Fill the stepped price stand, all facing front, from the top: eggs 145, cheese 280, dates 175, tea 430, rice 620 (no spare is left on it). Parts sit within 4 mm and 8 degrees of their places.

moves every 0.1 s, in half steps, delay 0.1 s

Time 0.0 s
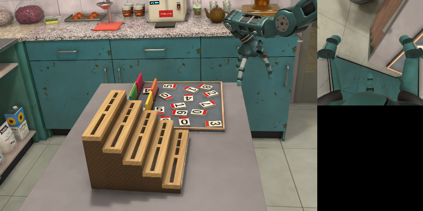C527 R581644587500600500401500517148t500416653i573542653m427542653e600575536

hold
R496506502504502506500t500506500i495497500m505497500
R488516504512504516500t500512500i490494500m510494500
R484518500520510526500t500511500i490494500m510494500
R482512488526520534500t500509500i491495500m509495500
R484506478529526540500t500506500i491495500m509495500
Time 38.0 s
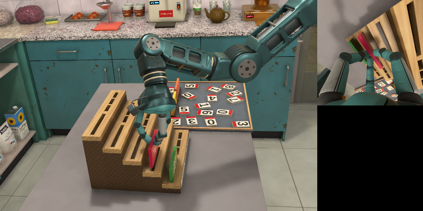C527 R486627449491599495464501593007t500490650i514508651m492505649e548588479

R502506500
R500508502
R500508504
R500506504
R502506504
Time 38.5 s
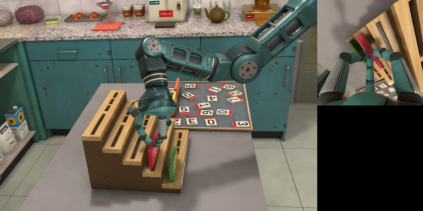C527 R486629450491599494466503594007t500490650i514508651m492505649e549589480

R502506504
R500506502502500500500
R500508500504500500500
R500510496506500500500
R500510494508500500500
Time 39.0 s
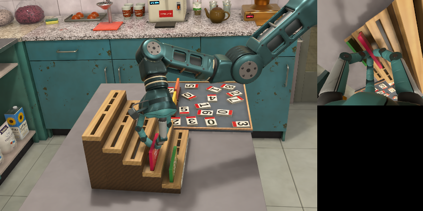C527 R486631450491599495466501594007t500490650i514508651m492505649e549589480

R498508494508500500500
hold
R500502500
hold
hold
Rt500502499i490494495m504497497
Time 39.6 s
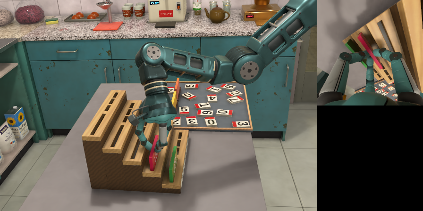C527 R486633449491600500466497594007t500490650i514508651m492505649e549588478

Rt500498501i494497498m499500500
Rt500493502i500500501m494504502
Rt500491503i502501501m491505504
R500502500500500498500t500492502i502501500m491505503
Ri502501500
R500492500t500499500m498501500
R500480500
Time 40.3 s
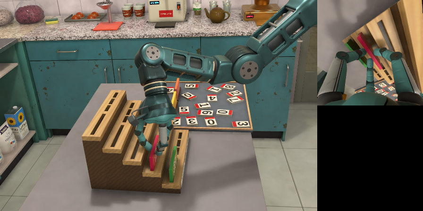C527 R486633449491600500466497594022t500480653i516509652m483510653e549588478

R500468504500500504500t500497500i504502500m498501500
R502458510500500510500
R508464526502498520500t500497500m498501500
R517484550506496536500
R527500572509492550500
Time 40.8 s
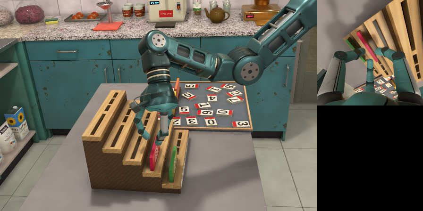C527 R487625452483599500466494594029t500477652i520511652m481511652e551591479

R533512598521482556500
R534520618537472556500
R528524624549464549500
R520524624556458537500
R514522622560454525500
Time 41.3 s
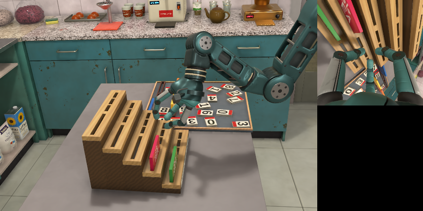C527 R493628480437576513459453578030t500477652i520512652m480511652e578611489

R512518620560454515500
R508514618560454503500
R504510616558452495500
R504508616556450485500
R504504618556450477500
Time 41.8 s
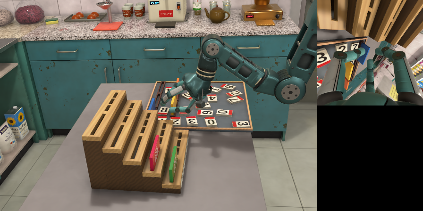C527 R496631513422560516443420519030t500477652i520512652m480511652e588614495

R506502620552450469500
R510502620547450459500
R512500624537450446500
R514498626527450438500
R514496620515456434500
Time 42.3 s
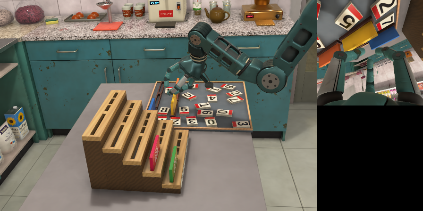C527 R500633545438578510427448455030t500477652i520512652m480511652e577608507

R513494610507462432500
R513496594503468438500
R511502576501472448500
R511510560499476460500
R510522536500484476500
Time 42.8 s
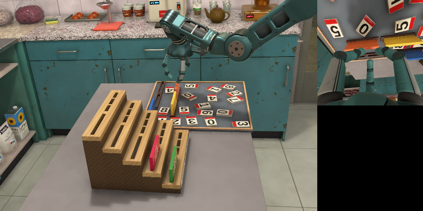C527 R506634572489599501432493427030t500477652i520512652m480511652e556587525

R506526516502492490500
R500516504
hold
R498500498500500500500
R500500500
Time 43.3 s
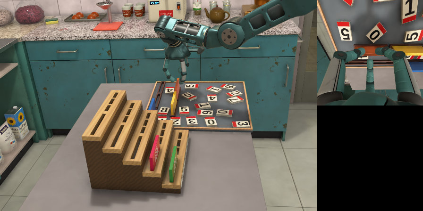C527 R508638577500600500437500422030t500477652i520512652m480511652e553580528

hold
hold
R500504500
R500512498t500503500i498499500m502499500
R500516498t500502499i498499499m502499499
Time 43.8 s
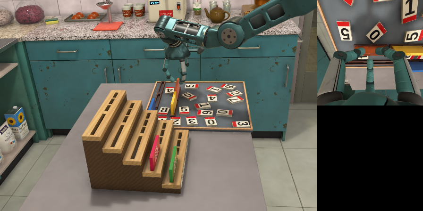C527 R508639577500600500438500422030t500477652i520512652m480511652e552580528

R500518498t500505498i493496497m507496497
R498516500t500499500i499500500m500500501
R498514500t500502499i497498499m503498499
R500508500t500499501i501501501m499501501
Rt500503501i498499501m503498501
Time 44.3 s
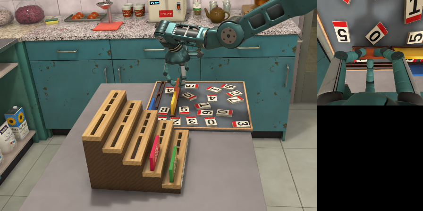C527 R508643577500600500438500422022t500480651i517510651m483510652e552579529

hold
Rt500504501i497498501m504498501
Rt500505500i496498500m505497499
Rt500505500i496498500m503498499
Rt500501500i495497500m501500499
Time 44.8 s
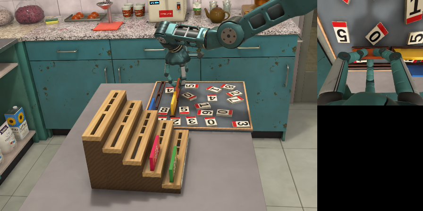C527 R508644577500600500437500422015t500484653i514508653m487508653e552580529

hold
Rt500504498i496498498m507496497
Rt500508496i492495494m512493494
Rt500511495i489493492m515491492
hold
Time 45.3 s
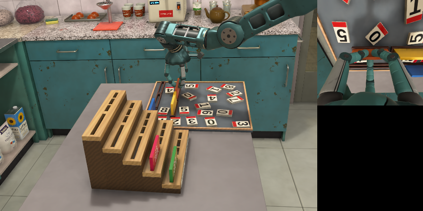C527 R508644577500600500438500422010t500488652i511506652m487508653e552580529

R498498500t500506497i491495495
R496494500i492496496
R498484500i493497496
R498470500i493497496
R492456494500506506500
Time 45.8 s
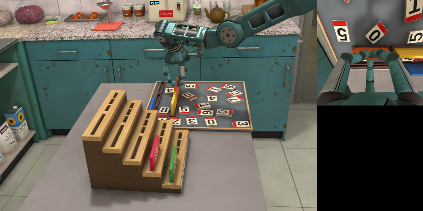C527 R507642577500600500438500422007t500491651i508505650m486508653e552579529

R482448486502516516500t500506497i492495495
R472462464502532536500
R465480442503544552500
R461490423501552564500
R459490411499556572500
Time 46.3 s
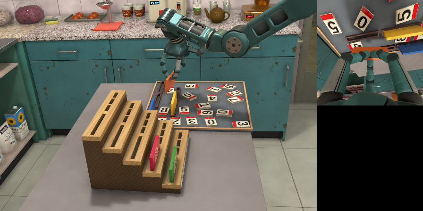C527 R500632570475597505424483437006t500491650i508505650m486508653e557588523

R463488404497560570500
R469482404491560566500
R473476404483560560500
R475472406479560552500
R479468406473562546500
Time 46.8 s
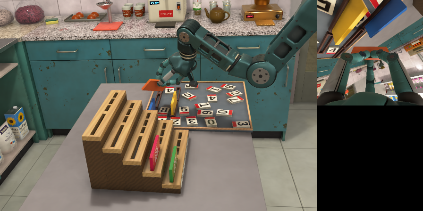C527 R490627544431567529428432484006t500491650i508505650m486508653e572606505

R481466408469560542500
R483464406466560538500
R487462404462562534500
R489460404460562529500
R489460404458562525500
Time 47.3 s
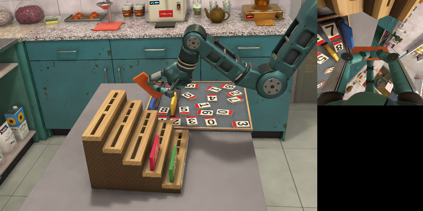C527 R485617518433552553465415540006t500491650i508504650m486508653e573608492

R485464398452564515500
R479474394444564503500
R471486388436564493500
R467494386432562485500
R466496384428562479500
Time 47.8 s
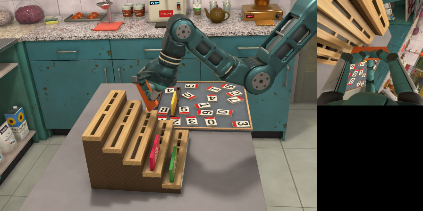C527 R480610489463574556512444582006t500491650i508504650m486508653e556596481

R465496386428562477500
R465504392430560475500
R465518402430556475500
R473532430446542481500
R486540466472522492500
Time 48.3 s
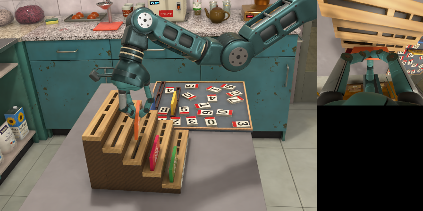C527 R472612457503600506555493583006t500491650i508504650m486508653e541577478

R496534492490508498500
hold
hold
R498500504500500502500
hold
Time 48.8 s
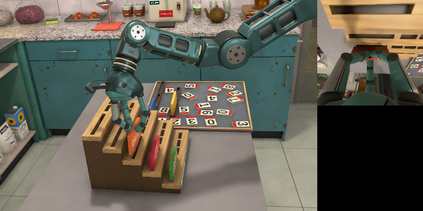C527 R471618451508599493563501578006t500491650i508504650m486508653e540577479

hold
R500500500
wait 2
R502502500
R504508500498500500500
R504510500
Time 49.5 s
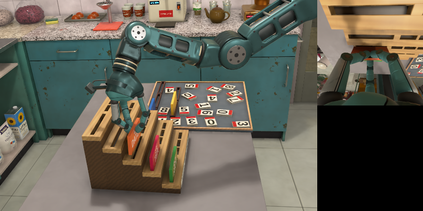C527 R471618452507599493563501578006t500491650i508504650m486508653e541577479

R502508500
R500506502
R500506504
R500506504
R502504504
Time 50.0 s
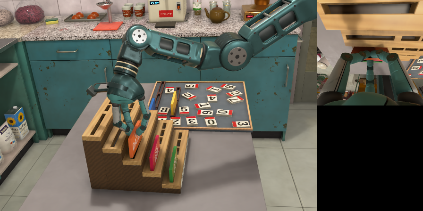C527 R471621452507599492563502578006t500491650i508504650m486508653e541579480

R500506504
R500508500502498500500
R500510498506498500500
R498510496508500500500
R498508494508500500500
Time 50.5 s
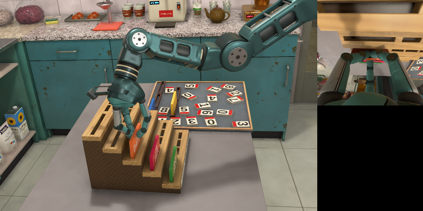C527 R471623452507600494562500578006t500491650i508504650m486508653e542579479

R498506496506500500500
hold
R500502500
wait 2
Rt500504498i494497497m514492493
Rt500498500i500500499m507496496
Rt500492502i507504502m500500499
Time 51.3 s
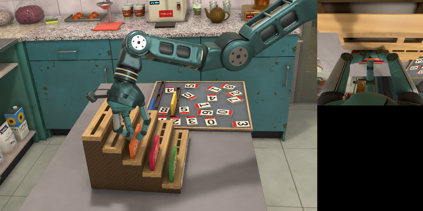C527 R471624451508600498562497578006t500491650i508504650m486508653e541578478

Rt500490502i509505502m498501499
Rt500491502i509505503m497501499
Ri507504502
Ri507504502
Rt500499500i507504502
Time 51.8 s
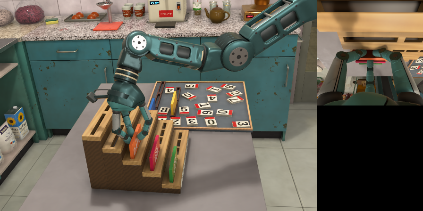C527 R471624451508600498562497578021t500480653i515508651m483510652e541578478

R496494502
R496480502t500501499
R498466508500502500500t500501500i505503502
R504458516i501501501
R517462540504506504500t500493500i503502499m495503500
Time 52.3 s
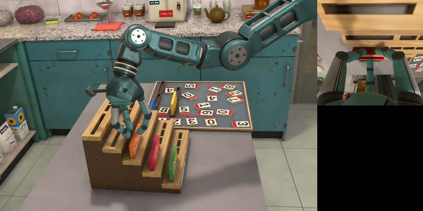C527 R471619452508600498563497577026t500481652i521512653m483510652e541577478

R535476576510514508500t500488500i507504499m490506500
R551496605514518508500i506504499
R557512615516520506500
R559524615518522504500
R561530613520522504500
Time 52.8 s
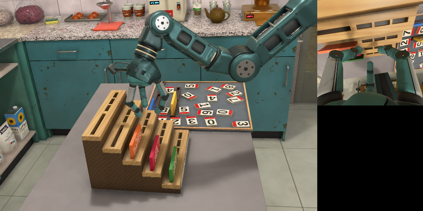C527 R482617477501600508574494567045t500469652i527516652m473515652e550590486

R561536611520520504500
R563540609518520504500
R557548609518520502500
R543564603518520502500
R529578586518516502500
